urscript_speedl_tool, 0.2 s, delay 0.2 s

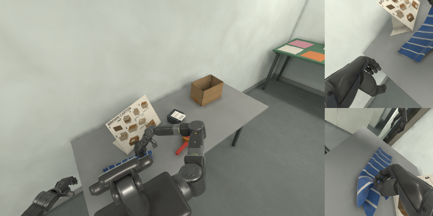R -223 993 605, 2 100 1, -90 3 -43, 0, tips 20 46 122, 27 55 125, 5 52 124, -12 49 122, -28 51 109. L -608 942 370, -1 99 10, 15 10 -98, 45, tips 15 -17 124, 21 -77 125, 4 -77 125, -13 -78 122, -27 -79 109. Base. Camera 1876, -5 67 74, 100 8 0

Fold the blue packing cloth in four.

speedl(in_tool([0.009, -0.066, 0.074, -0.13, 0.01, 0.00]), a=5) # right
rq_move(255) # right
set_thumb([0.000, 0.000, 0.000]) # right
set_index([0.000, 0.000, 0.000]) # right
set_middle([0.000, 0.000, 0.000]) # right
set_ring([0.000, 0.000, 0.000]) # right
set_little([0.000, 0.000, 0.000]) # right
speedl(in_tool([0.000, 0.000, 0.000, 0.00, 0.00, 0.00]), a=5) # left
rq_move(135) # left
set_thumb([0.000, 0.000, 0.000]) # left
set_index([0.000, 0.000, 0.000]) # left
set_middle([0.000, 0.000, 0.000]) # left
set_ring([0.000, 0.000, 0.000]) # left
set_little([0.000, 0.000, 0.000]) # left
set_base([0.000, 0.000, 0.00])
